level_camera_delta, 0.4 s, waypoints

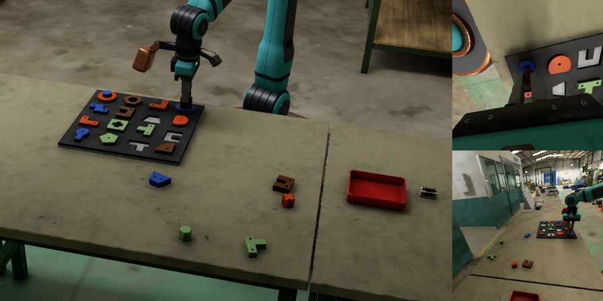R -53 978 1760, -1 100 0, -19 0 -98, 14. Camera 1040, 3 55 84, 100 -6 0

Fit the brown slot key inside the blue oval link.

R500508500500500500486
